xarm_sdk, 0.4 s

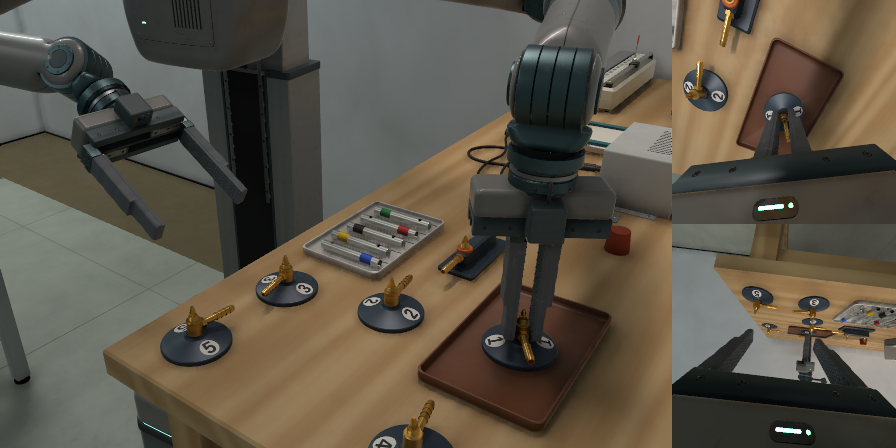R 493 366 120, 15 85 -50, -99 17 0, 112. L 415 743 35, 1 0 -100, -44 90 0, 16. Camera 1003 866 446, -76 -46 -45, -51 86 -1
right.set_servo_cartesian([492.7, 366.5, 120.3, 179.6, 59.9, -100.2])
right.set_gripper_position(745)
left.set_servo_cartesian([415.1, 742.8, 34.5, 180.0, 0.4, -154.0])
left.set_gripper_position(108)

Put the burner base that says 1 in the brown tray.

right.set_servo_cartesian([492.6, 366.7, 120.3, 179.6, 59.9, -100.2])
left.set_servo_cartesian([415.4, 743.2, 33.2, 180.1, 0.2, -154.0])
left.set_gripper_position(294)
